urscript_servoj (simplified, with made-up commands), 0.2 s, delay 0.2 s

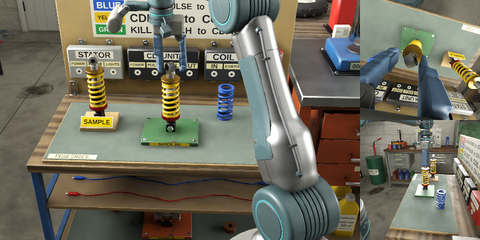R joints -13 27 75 0 79 33, 612 130 241, 0 -1 -100, 35 94 -1, 48. Torso joints 56. Base. Camera -538 370 777, 83 -21 -52, -24 -97 0
servoj([-0.2226, 0.4674, 1.3030, -0.0074, 1.3705, 0.5807])
rq_move(120)
set_torso([0.056])
set_base([0.000, 0.000, 0.0000])

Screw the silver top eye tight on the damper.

servoj([-0.2239, 0.4143, 1.3855, -0.0031, 1.3422, -0.3377])
set_base([0.000, 0.000, -0.0001])
